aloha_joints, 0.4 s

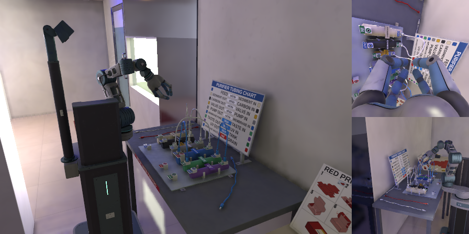R joints 98 55 -36 115 -77 53 53, -11 -442 355, 1 -65 -76, -58 -62 53, 22, tips 0 -21 157, 21 0 158, 0 21 157, -21 0 157. Torso joints 572. Base. Camera -1452 112 728, 87 -37 -32, -39 -92 -2
[1.716, 0.954, -0.625, 2.001, -1.343, 0.922, 0.919, 0.14, 0.000, -0.021, 0.157, 0.021, 0.000, 0.158, 0.000, 0.021, 0.157, -0.021, 0.000, 0.157, 0.572, 0.000, 0.000, 0.000]

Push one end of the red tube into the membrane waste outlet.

[1.224, 0.993, -0.682, 2.145, -0.765, 0.918, 1.219, 0.14, 0.000, -0.021, 0.157, 0.021, 0.000, 0.157, 0.000, 0.021, 0.157, -0.021, 0.000, 0.157, 0.572, 0.000, 0.000, 0.000]
